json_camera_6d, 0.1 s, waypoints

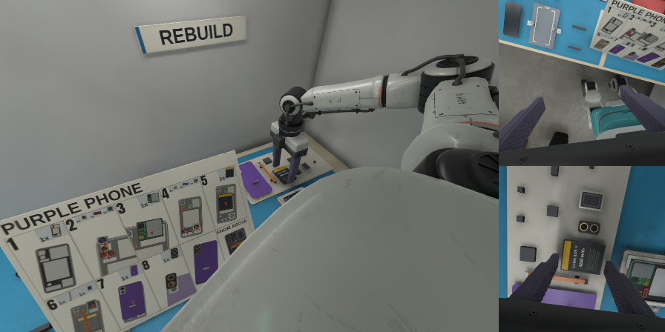R 117 17 735, 0 72 69, 47 61 -64, 77. L -312 77 -4, 0 72 69, 63 -54 56, 128. Base. Head -51 44. Camera 562, 0 -72 -69
{"right": {"position": [0.117, 0.017, 0.735], "rotation": [0.882, -0.328, 0.337, 0.470, 0.611, -0.636], "gripper": 0.077}, "left": {"position": [-0.312, 0.077, -0.004], "rotation": [-0.778, -0.436, 0.452, 0.628, -0.540, 0.560], "gripper": 0.128}, "base": [0.000, 0.000, 0.000], "head": [-0.891, 0.768]}

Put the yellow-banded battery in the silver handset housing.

{"right": {"position": [0.118, 0.022, 0.739], "rotation": [0.883, -0.328, 0.336, 0.470, 0.613, -0.635], "gripper": 0.077}, "left": {"position": [-0.312, 0.077, -0.004], "rotation": [-0.778, -0.436, 0.452, 0.628, -0.540, 0.560], "gripper": 0.128}, "base": [0.000, 0.000, 0.000], "head": [-0.882, 0.765]}
